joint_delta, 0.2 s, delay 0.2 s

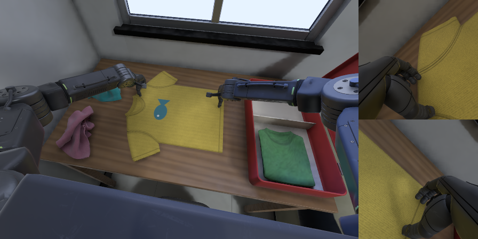R joints 83 20 -122 75 45 -43 89, 620 -94 21, 0 0 -100, 100 0 0, 50, tips 13 8 105, 18 71 105, 3 71 105, -11 71 102, -23 73 91. L joints 61 48 -84 77 45 -41 49, 619 287 24, 1 0 -100, -100 -1 -1, 51, tips 13 -7 104, 18 -71 105, 4 -71 105, -10 -71 102, -23 -73 92. Torso joints 715. Base. Head 10 58. Camera 122 13 610, 52 9 -85, 17 -98 0

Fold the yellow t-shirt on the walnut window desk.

R491498502488498510499501t500500500i500499500m500499500l500501500 L494493498489496508495501t500500500i500500500m500500500r500500500l500499500 B500500500 E499500
